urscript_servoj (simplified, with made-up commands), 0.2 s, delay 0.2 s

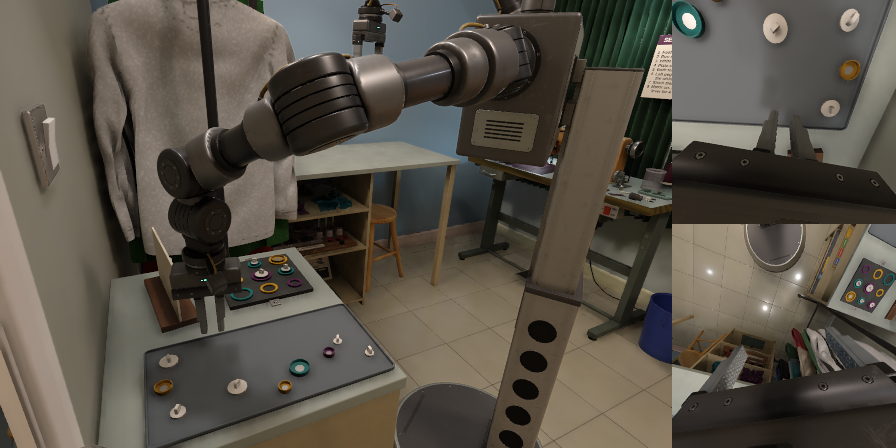R joints 153 -4 -135 100 -27 54 -160, 456 -25 489, 0 0 -100, 0 100 0, 110. L joints 66 73 -94 76 -63 0 49, 403 635 63, 0 -1 -100, 68 73 0, 18. Torso joints 897. Base. Camera -74 1021 504, 47 -80 -38, -85 -52 3
right: servoj([2.6750, -0.0766, -2.3626, 1.7488, -0.4747, 0.9461, -2.7933])
right: rq_move(0)
left: servoj([1.1585, 1.2805, -1.6347, 1.3189, -1.0964, 0.0054, 0.8594])
left: rq_move(214)
set_torso([0.897])
set_base([0.000, 0.000, 0.0000])

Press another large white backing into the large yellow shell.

right: servoj([2.6728, -0.0761, -2.3639, 1.7509, -0.4742, 0.9425, -2.7938])
left: servoj([1.1824, 1.1002, -1.7028, 0.7963, -1.0987, 0.1957, 0.8091])
set_torso([0.898])
set_base([0.000, 0.000, -0.0005])
